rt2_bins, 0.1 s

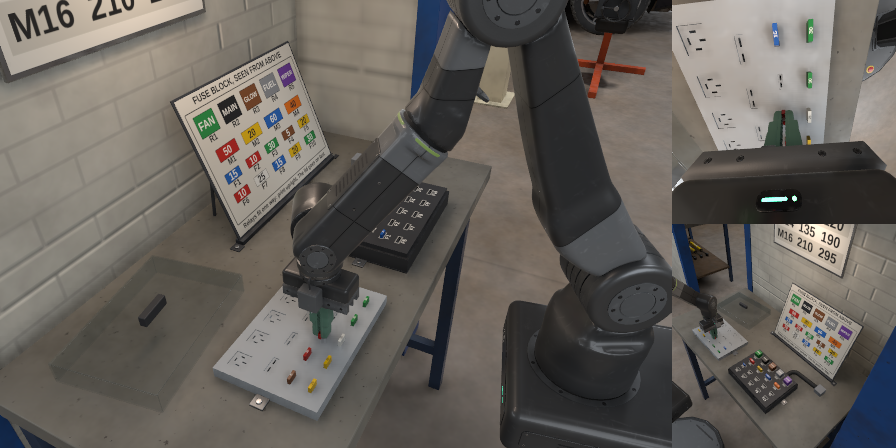R 470 54 16, 0 0 -100, -98 18 0, 4. Base. Camera 279 631 653, 23 -79 -58, -96 -27 -1

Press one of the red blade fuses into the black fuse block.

0 128 128 134 128 128 128 255 128 128 128
